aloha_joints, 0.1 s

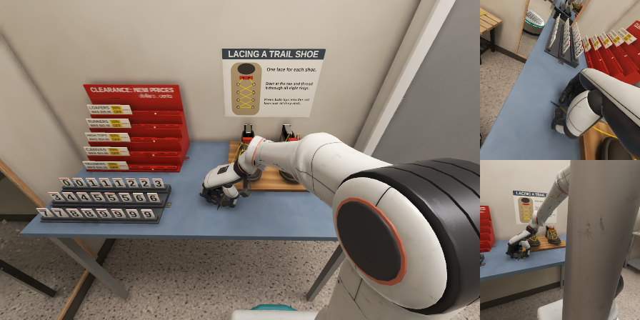R joints -14 3 120 32 55 -105, 485 241 -2, 0 1 -100, 27 96 1, 3, tips 24 48 155, 25 85 156, 9 61 105, -14 57 94, -31 56 84. Torso joints 309. Base. Camera 26 158 587, 78 1 -63, 2 -100 0
[-0.249, 0.057, 2.095, 0.560, 0.954, -1.827, 0.02, 0.024, 0.048, 0.155, 0.025, 0.085, 0.156, 0.009, 0.061, 0.105, -0.014, 0.057, 0.094, -0.031, 0.056, 0.084, 0.309, 0.000, 0.000, 0.000]

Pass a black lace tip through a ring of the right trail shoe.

[-0.249, 0.058, 2.098, 0.559, 0.948, -1.826, 0.02, 0.024, 0.050, 0.155, 0.026, 0.083, 0.157, 0.009, 0.062, 0.105, -0.014, 0.057, 0.093, -0.030, 0.056, 0.084, 0.309, 0.000, 0.000, 0.000]
